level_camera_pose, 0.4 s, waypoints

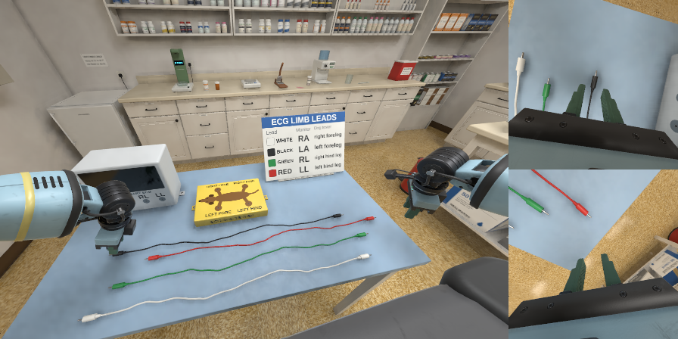R 511 456 350, 23 97 8, 42 -18 89, 30. L -426 510 261, -40 91 -8, -19 0 98, 30. Base. Camera 574, 0 63 78, 100 0 0
R628614338523597508542482589030 L394627315460591492481500598030 B500500500

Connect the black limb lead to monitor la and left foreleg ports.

R597604352516597520501480598030 L392627315460591492479499598030
